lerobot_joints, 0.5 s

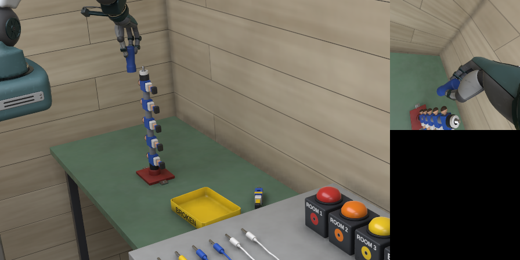R joints -35 36 106 1 0, 537 350 1101, 0 0 -100, 82 57 0, 25, tips 15 26 124, 21 65 125, 4 65 125. Torso joints 832. Base. Camera -279 -1469 1600, 46 81 -37, 85 -52 -8
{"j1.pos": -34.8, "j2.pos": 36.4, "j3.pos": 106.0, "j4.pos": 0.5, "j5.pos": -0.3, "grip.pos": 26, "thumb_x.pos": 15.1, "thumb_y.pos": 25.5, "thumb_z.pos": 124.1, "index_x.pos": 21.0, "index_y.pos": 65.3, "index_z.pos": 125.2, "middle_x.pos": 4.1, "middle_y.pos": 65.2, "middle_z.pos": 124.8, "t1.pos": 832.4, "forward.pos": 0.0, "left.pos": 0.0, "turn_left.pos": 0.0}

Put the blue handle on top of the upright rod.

{"j1.pos": -28.3, "j2.pos": 24.7, "j3.pos": 113.9, "j4.pos": 4.3, "j5.pos": -0.1, "grip.pos": 11, "thumb_x.pos": 16.5, "thumb_y.pos": 40.5, "thumb_z.pos": 120.2, "index_x.pos": 20.7, "index_y.pos": 55.3, "index_z.pos": 122.6, "middle_x.pos": 4.3, "middle_y.pos": 60.1, "middle_z.pos": 123.2, "t1.pos": 832.3, "forward.pos": 0.1, "left.pos": 0.0, "turn_left.pos": 0.0}
